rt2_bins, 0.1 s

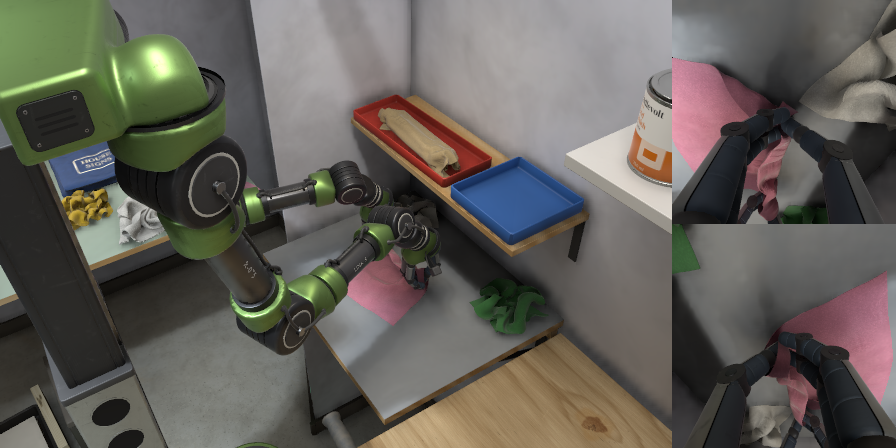R 582 -42 939, 7 9 -99, -99 10 -6, 0, tips 0 -4 145, 12 3 146, -12 3 148. L 581 116 939, 7 -6 -100, 99 15 6, 0, tips 0 5 146, 12 -2 147, -12 -6 147. Base. Camera -50 -884 1997, 35 68 -64, 86 -50 -7

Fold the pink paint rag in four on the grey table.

0 128 128 128 128 128 128 254 128 128 128 128 128 128 128 128 128 128 128 128 128 128 128 254 128 128 128 128 128 128 128 128 128 128 128 128
